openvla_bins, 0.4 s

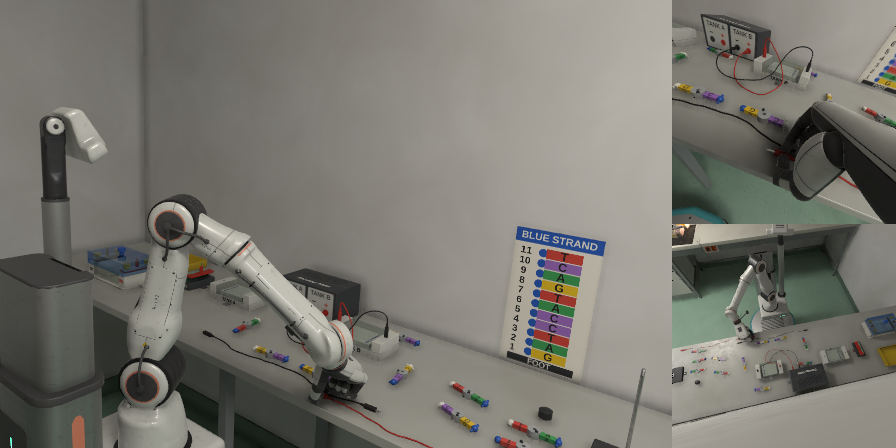R -36 445 1348, -34 85 41, 60 -14 79, 0, tips 24 54 155, 26 80 157, 9 63 96, -14 59 85, -31 58 77. Base. Camera 720, 7 -98 -21

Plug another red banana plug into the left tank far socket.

114 121 136 128 130 128 0 128 128 127 128 128 128 128 129 125 128 129 125 128 129 125 128 128 128
